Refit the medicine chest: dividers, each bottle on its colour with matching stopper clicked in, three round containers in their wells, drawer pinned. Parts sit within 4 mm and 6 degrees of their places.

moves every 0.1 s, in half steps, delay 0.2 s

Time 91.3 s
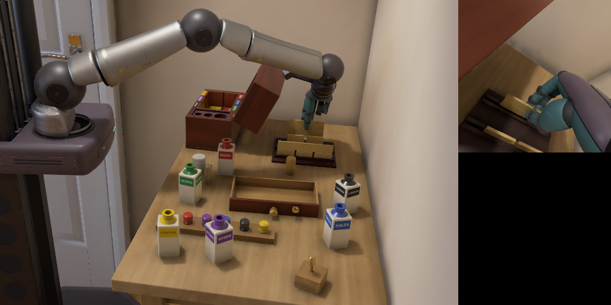C527 R562641590490599501514500599000t515539624i524552626m505552626r490541557l478541552e485566540

R493380500
R488374500
R484370501
R478370502
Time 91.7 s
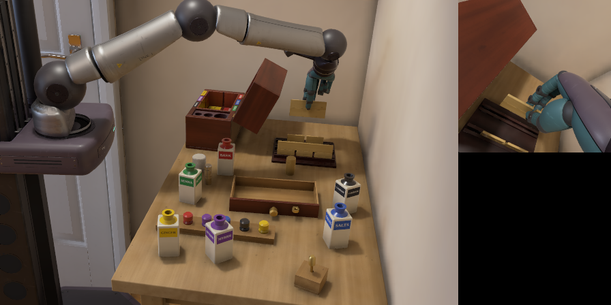C527 R562625590490600501514500599000t515538624i524551625m505552626r490542556l478542551e482559540

R471370502500502500500
R452384507
R427408511501502502500e433414500
R402440517503502501500
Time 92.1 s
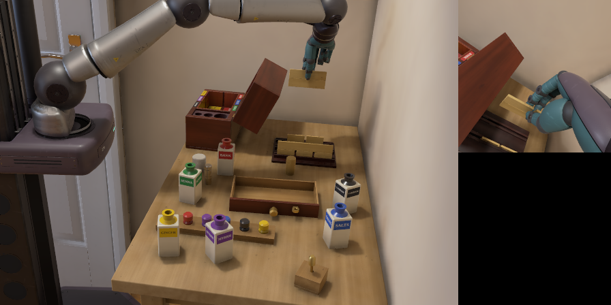C527 R558602591490600502514500599000t515538624i524551625m505552626r490542556l478542551e476550540

R384470522503504501500
R374490526
R372500529502504499500
R371504532
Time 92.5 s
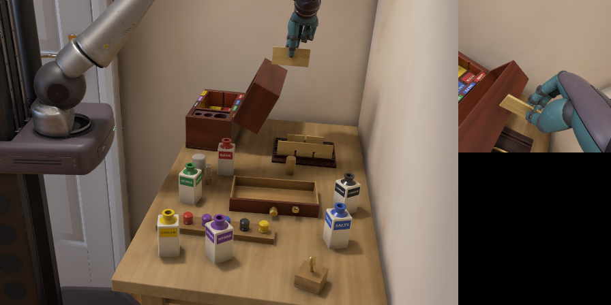C527 R542593595490599503516499599000t515538624i524551625m505552626r490542556l478542551e459532539

R372504534502502499500
R375512534
R378524535503502501500
R390548532
